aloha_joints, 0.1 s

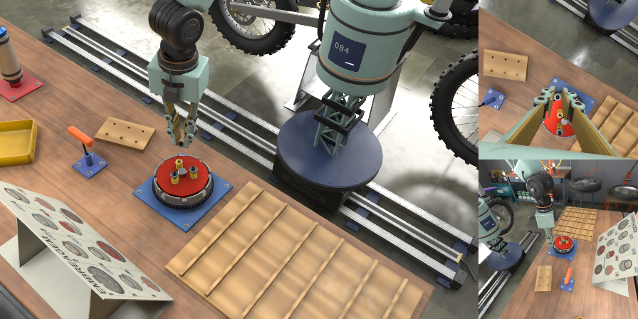R joints 7 48 94 -1 38 -29, 861 -108 110, -1 -1 -100, -38 92 0, 19. Torso joints 167. Base. Camera 1454 472 960, -55 -37 -75, -61 79 6
[0.127, 0.846, 1.637, -0.010, 0.665, -0.513, 0.11, 0.167, 0.000, 0.000, 0.000]

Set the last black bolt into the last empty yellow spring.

[0.095, 0.859, 1.554, -0.004, 0.729, -0.487, 0.08, 0.167, 0.000, 0.000, 0.000]
